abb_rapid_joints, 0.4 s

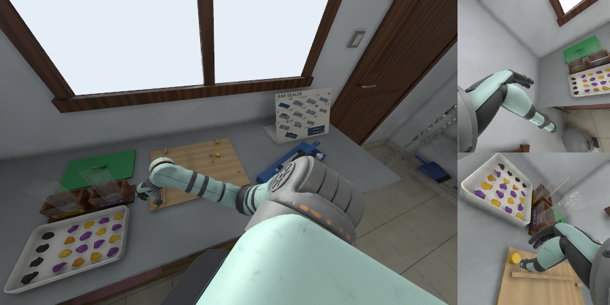R joints 21 16 -20 105 50 -92 29, 470 -117 882, 0 -1 -100, 87 50 -1, 35, tips 12 16 105, 20 63 105, 5 63 105. L joints 13 130 20 107 143 -83 56, 387 330 1344, 0 0 -100, -100 0 0, 81, tips 13 10 103, 18 -89 104, 3 -90 105. Torso joints 319. Base. Head -52 44. Camera 71 -63 1450, 40 -57 -72, -79 -62 4
T_ROB_R: MoveAbsJ [20.9,16.4,-19.5,104.8,49.8,-92.3,28.7], vmax, fine, tool0;
T_ROB_R: g_MoveTo 34.6;
T_ROB_R: Set_thumb [11.9,15.5,104.8];
T_ROB_R: Set_index [19.6,62.6,105.1];
T_ROB_R: Set_middle [4.8,62.8,104.9];
T_ROB_L: MoveAbsJ [12.8,130.0,20.3,107.1,143.0,-82.6,55.6], vmax, fine, tool0;
T_ROB_L: g_MoveTo 80.6;
T_ROB_L: Set_thumb [12.7,10.4,103.3];
T_ROB_L: Set_index [17.8,-89.1,104.2];
T_ROB_L: Set_middle [3.4,-89.6,105.2];
Set_torso [318.9];
Set_base [0.0,0.0,0.0];
Set_head [-51.9,44.0];

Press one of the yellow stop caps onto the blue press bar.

T_ROB_R: MoveAbsJ [20.2,16.4,-20.0,102.9,48.1,-88.6,26.7], vmax, fine, tool0;
T_ROB_R: g_MoveTo 34.8;
T_ROB_R: Set_thumb [12.1,14.8,104.8];
T_ROB_L: MoveAbsJ [12.7,130.0,20.3,107.0,143.0,-82.5,55.5], vmax, fine, tool0;
